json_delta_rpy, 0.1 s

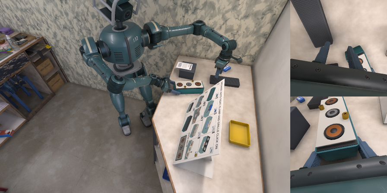R 330 268 18, 36 81 -46, 91 -41 0, 80. L 420 518 124, 0 0 -100, 39 -92 0, 44. Base. Camera 987 -227 830, -63 23 -74, 40 91 -6

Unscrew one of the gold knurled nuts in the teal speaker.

{"right": {"grip": 0.64}, "left": {"position": {"x": -4.4, "y": -23.6, "z": 4.1}, "rotation": {"roll": 0.1, "pitch": -0.1, "yaw": -5.7}, "grip": 0.24}}
